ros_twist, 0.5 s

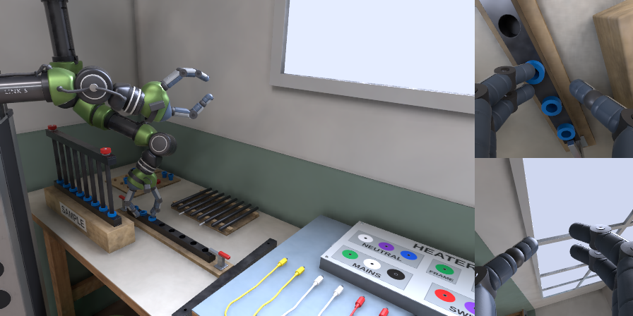R 403 -222 501, 97 0 25, -25 0 97, 30, tips 0 -24 146, 12 23 147, -12 23 147. L 274 35 66, 1 0 -100, -100 0 -1, 33, tips 0 24 145, 12 -27 149, -12 -27 149. Base. Camera 192 -999 619, 34 88 -34, 94 -35 3

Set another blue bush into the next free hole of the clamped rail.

right_twist: {linear: {x: 0.001, y: 0.001, z: 0.000}, angular: {x: 0.00, y: 0.00, z: 0.00}}
right_gripper: {position: 0.030}
right_thumb: {thumb_x: 0.000, thumb_y: 0.000, thumb_z: 0.000}
right_index: {index_x: 0.000, index_y: 0.000, index_z: 0.000}
right_middle: {middle_x: 0.000, middle_y: 0.000, middle_z: 0.000}
left_twist: {linear: {x: 0.044, y: 0.080, z: 0.010}, angular: {x: -0.02, y: -0.05, z: 0.70}}
left_gripper: {position: 0.030}
left_thumb: {thumb_x: 0.000, thumb_y: 0.000, thumb_z: 0.000}
left_index: {index_x: 0.000, index_y: 0.013, index_z: -0.006}
left_middle: {middle_x: 0.000, middle_y: 0.011, middle_z: -0.007}
cmd_vel: {linear: {x: 0.000, y: 0.000}, angular: {z: 0.000}}
